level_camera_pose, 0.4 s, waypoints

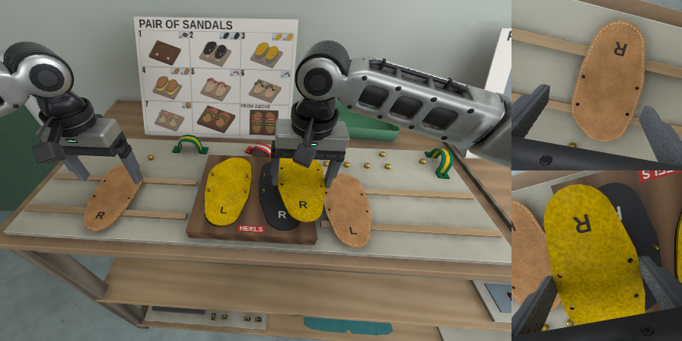R 89 340 306, 1 100 0, -100 1 7, 91. L -291 344 320, 1 100 0, -100 1 7, 101. Base. Head 3 46. Camera 426, 0 72 70, 100 0 0
R522585326501600500400501507091 L427586330501600500400501507101 B500500500 E500500

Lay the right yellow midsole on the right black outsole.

R514588327500600500400500507088 L423591330500600500400500507101 E499500
